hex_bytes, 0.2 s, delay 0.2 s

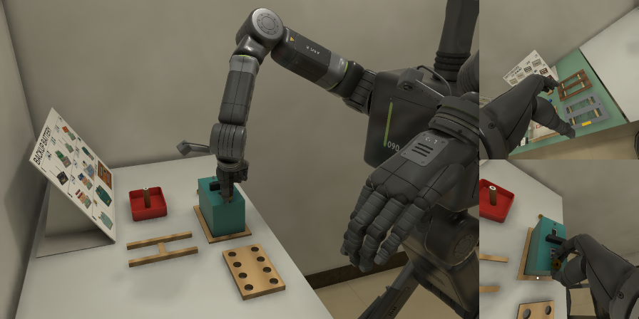R -35 504 870, 0 100 1, 4 -1 100, 20, tips 15 27 124, 25 61 126, 7 63 125, -10 43 56, -22 42 51. L 184 288 392, 0 100 0, 91 0 42, 96, tips 15 12 123, 21 -106 124, 4 -106 125, -13 -107 122, -28 -104 102. Base. Camera 627, 0 42 91, 100 0 0

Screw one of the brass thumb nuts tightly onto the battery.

8047F77FD8008082FDA3D7FF8018007FA8537F98008278008017E38318007EB83C800800800800800800000800800800800800800800800800800800800800800800800800800
